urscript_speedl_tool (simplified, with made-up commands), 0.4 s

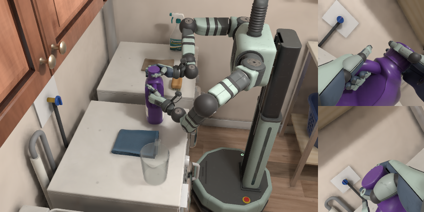R -45 796 1196, -77 0 -63, -63 -1 77, 25, tips 14 19 102, 17 60 103, 2 54 104, -10 59 101. L -27 874 1201, -11 -13 99, 99 5 11, 0, tips 55 -80 67, 18 -29 56, 5 -27 48, -10 -27 48. Camera 1068, 0 64 77, 100 0 0

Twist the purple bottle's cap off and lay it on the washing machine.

right: speedl(in_tool([-0.008, -0.001, -0.001, 0.05, 0.01, -0.01]), a=5)
right: rq_move(222)
right: set_thumb([0.000, 0.000, 0.000])
right: set_index([0.000, 0.000, 0.000])
right: set_middle([0.000, 0.000, 0.000])
right: set_ring([0.000, 0.000, 0.000])
left: speedl(in_tool([0.000, 0.000, 0.000, 0.00, 0.00, 0.00]), a=5)
left: rq_move(255)
left: set_thumb([0.000, 0.000, 0.000])
left: set_index([0.000, 0.000, 0.000])
left: set_middle([0.000, 0.000, 0.000])
left: set_ring([0.000, 0.000, 0.000])
